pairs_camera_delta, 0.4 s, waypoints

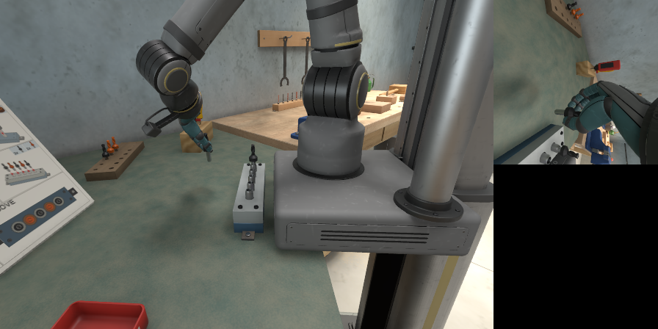R -91 -42 563, 48 70 53, -43 -34 84, 15, tips 13 25 104, 20 53 105, 5 51 105. Base. Camera 1167, -4 -92 -39

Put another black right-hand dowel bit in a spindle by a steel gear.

position x=+92 y=+10 z=-39 rotation rx=+0.7 ry=+14.2 rz=+5.2 grip=-14 thumb thumb_x=-1 thumb_y=+8 thumb_z=-2 index index_x=-1 index_y=-3 index_z=-1 middle middle_x=-1 middle_y=-4 middle_z=-2 | base forward=+0 left=+0 turn_left=+0.0
